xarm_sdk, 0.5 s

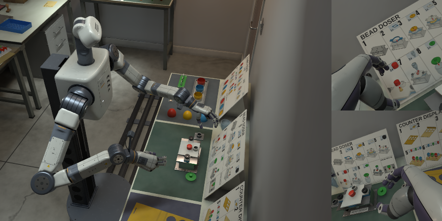R 444 -214 211, 31 75 -59, 92 -38 0, 41, tips 15 19 124, 24 75 126, 6 75 125, -10 41 65, -21 39 60. L 650 130 138, 39 -27 -88, -90 11 -43, 71, tips 15 -4 125, 24 -90 125, 6 -90 125, -10 -40 66, -22 -39 59. Base. Camera 667 -1271 1405, -14 75 -64, 98 19 2
right.set_servo_cartesian([443.5, -213.5, 211.4, -179.9, -54.1, 67.4])
right.set_gripper_position(360)
right.move_thumb(15.1, 19.3, 124.3)
right.move_index(24.0, 74.8, 125.6)
right.move_middle(6.5, 75.0, 125.0)
right.move_ring(-9.9, 40.7, 65.4)
right.move_little(-21.1, 38.6, 59.6)
left.set_servo_cartesian([649.9, 130.0, 138.4, -154.1, -11.3, -102.4])
left.set_gripper_position(633)
left.move_thumb(14.7, -3.6, 124.5)
left.move_index(23.7, -90.1, 125.4)
left.move_middle(6.3, -90.1, 125.4)
left.move_ring(-10.3, -40.5, 65.6)
left.move_little(-21.7, -39.4, 59.5)
base.move(0.0, 0.0, 0.0)

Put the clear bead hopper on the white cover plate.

right.set_servo_cartesian([443.5, -213.7, 211.6, -180.0, -54.1, 67.4])
right.set_gripper_position(359)
right.move_thumb(15.2, 19.0, 124.3)
right.move_middle(6.4, 75.1, 124.9)
right.move_ring(-9.9, 40.7, 65.3)
right.move_little(-20.8, 38.6, 59.5)
left.set_servo_cartesian([669.4, 162.3, 137.1, -148.8, -23.6, -86.7])
left.set_gripper_position(629)
left.move_thumb(14.7, -3.7, 124.5)
left.move_index(23.7, -90.3, 125.4)
left.move_middle(6.2, -89.9, 125.3)
left.move_ring(-10.3, -40.5, 65.8)
left.move_little(-20.8, -39.5, 59.7)
base.move(0.0, 0.1, 0.0)
